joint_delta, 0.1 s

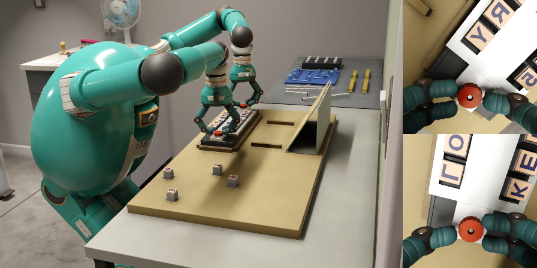R joints 127 53 -79 118 106 -85 75, 395 -38 68, -1 2 -100, 96 29 -1, 23, tips 0 -21 130, 12 19 131, -12 19 131. L joints 128 89 -89 130 -73 83 -76, 399 228 69, 1 -1 -100, -80 -59 0, 23, tips 0 21 129, 12 -20 131, -12 -19 131. Torso joints 375. Base. Camera 806 -1202 539, -34 87 -36, 94 35 -6

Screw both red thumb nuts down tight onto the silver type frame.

R476495527500487480231500t500500500i500500500m500500500 L509498488500499497780500t500500500i500500500m500501500 B500500500
